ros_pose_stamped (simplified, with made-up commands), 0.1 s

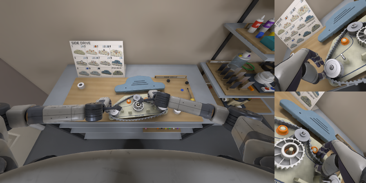R 481 -97 53, 0 0 -100, 99 10 0, 27, tips 15 26 124, 24 68 125, 6 67 125, -10 40 63, -22 39 57. L 410 183 80, 0 0 -100, -99 -11 -1, 21, tips 15 -29 124, 23 -65 125, 6 -65 125, -10 -40 66, -22 -39 60. Base. Head 0 54. Camera 123 0 676, 58 0 -81, 0 -100 0
right_pose: {position: {x: 0.4810, y: -0.0971, z: 0.0535}, orientation: {x: 0.670, y: 0.742, z: -0.002, w: 0.001}}
right_gripper: {position: 0.0268}
right_thumb: {thumb_x: 0.0152, thumb_y: 0.0258, thumb_z: 0.1240}
right_index: {index_x: 0.0238, index_y: 0.0680, index_z: 0.1250}
right_middle: {middle_x: 0.0059, middle_y: 0.0673, middle_z: 0.1253}
right_ring: {ring_x: -0.0101, ring_y: 0.0403, ring_z: 0.0629}
right_little: {little_x: -0.0219, little_y: 0.0394, little_z: 0.0567}
left_pose: {position: {x: 0.4104, y: 0.1829, z: 0.0803}, orientation: {x: -0.745, y: 0.668, z: 0.000, w: 0.003}}
left_gripper: {position: 0.0213}
left_thumb: {thumb_x: 0.0149, thumb_y: -0.0285, thumb_z: 0.1243}
left_index: {index_x: 0.0235, index_y: -0.0648, index_z: 0.1250}
left_middle: {middle_x: 0.0062, middle_y: -0.0649, middle_z: 0.1255}
left_ring: {ring_x: -0.0098, ring_y: -0.0400, ring_z: 0.0661}
left_little: {little_x: -0.0215, little_y: -0.0389, little_z: 0.0599}
base: {forward: 0.0000, left: 0.0000, turn_left: 0.000}
head: {pan: -0.001, tilt: 0.951}

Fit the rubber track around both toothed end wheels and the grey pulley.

right_pose: {position: {x: 0.4811, y: -0.0970, z: 0.0540}, orientation: {x: 0.670, y: 0.743, z: -0.002, w: 0.001}}
right_gripper: {position: 0.0267}
right_thumb: {thumb_x: 0.0152, thumb_y: 0.0259, thumb_z: 0.1240}
right_index: {index_x: 0.0238, index_y: 0.0678, index_z: 0.1250}
right_middle: {middle_x: 0.0059, middle_y: 0.0674, middle_z: 0.1253}
right_ring: {ring_x: -0.0100, ring_y: 0.0403, ring_z: 0.0652}
right_little: {little_x: -0.0213, little_y: 0.0392, little_z: 0.0586}
left_thumb: {thumb_x: 0.0151, thumb_y: -0.0282, thumb_z: 0.1245}
left_index: {index_x: 0.0234, index_y: -0.0647, index_z: 0.1247}
left_middle: {middle_x: 0.0061, middle_y: -0.0655, middle_z: 0.1256}
left_ring: {ring_x: -0.0099, ring_y: -0.0400, ring_z: 0.0658}
left_little: {little_x: -0.0213, little_y: -0.0388, little_z: 0.0599}
base: {forward: 0.0000, left: 0.0001, turn_left: 0.000}
head: {pan: -0.003, tilt: 0.950}
